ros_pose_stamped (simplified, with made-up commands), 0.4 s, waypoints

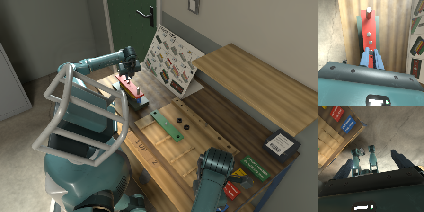R 375 -181 337, 0 0 -100, 0 -100 0, 110. L 187 653 154, -7 34 -94, 97 22 0, 12. Base. Camera 194 -481 1055, 10 70 -71, 99 -14 0
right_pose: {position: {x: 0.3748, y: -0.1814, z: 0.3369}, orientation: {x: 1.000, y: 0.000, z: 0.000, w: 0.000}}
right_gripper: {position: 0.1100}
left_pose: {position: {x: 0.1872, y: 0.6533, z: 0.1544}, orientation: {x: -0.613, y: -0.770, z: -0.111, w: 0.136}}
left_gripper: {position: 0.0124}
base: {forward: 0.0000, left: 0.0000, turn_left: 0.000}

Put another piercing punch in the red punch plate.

right_pose: {position: {x: 0.3747, y: -0.1814, z: 0.3369}, orientation: {x: 1.000, y: 0.000, z: 0.000, w: 0.000}}
left_pose: {position: {x: 0.1869, y: 0.6516, z: 0.1426}, orientation: {x: -0.610, y: -0.774, z: -0.115, w: 0.130}}
left_gripper: {position: 0.0004}
base: {forward: -0.0001, left: 0.0002, turn_left: 0.000}
